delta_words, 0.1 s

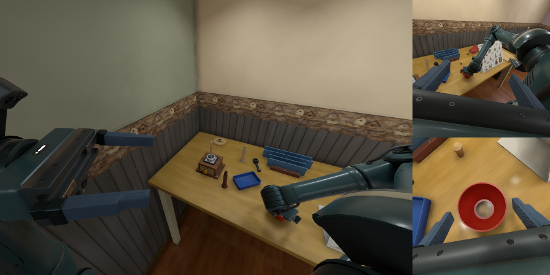R 305 539 321, 51 79 35, 55 1 -83, 110. L -94 145 154, 94 22 27, 27 2 -96, 110. Base. Camera 613, 0 54 84, 100 0 0

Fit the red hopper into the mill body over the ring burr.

R right 12 down 17 away 8 tipaway 0 L right 0 B500500500
